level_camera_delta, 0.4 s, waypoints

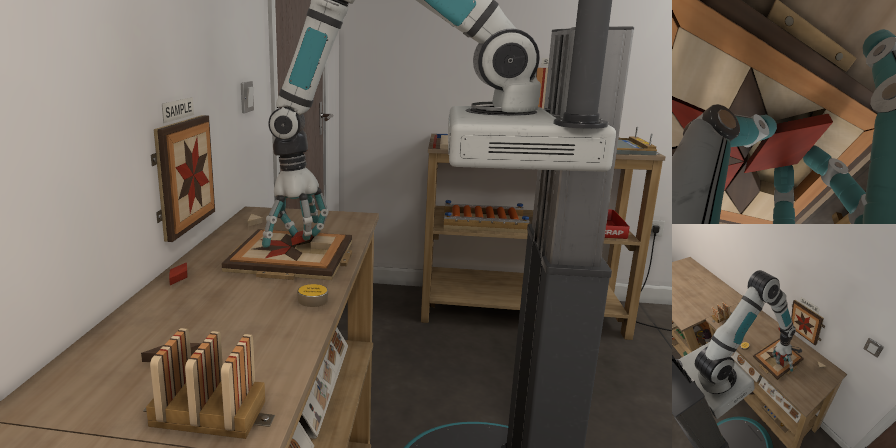R -78 419 1282, 12 99 -3, 83 -12 -55, 33, tips 0 -24 146, 93 -30 143, 15 20 146, -15 20 146, -94 -31 143. Base. Camera 465, 0 30 95, 100 0 0

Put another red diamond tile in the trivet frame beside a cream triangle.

R498505499500500501485t500505498i500500500m498496498r502497498l500500501 B500500500
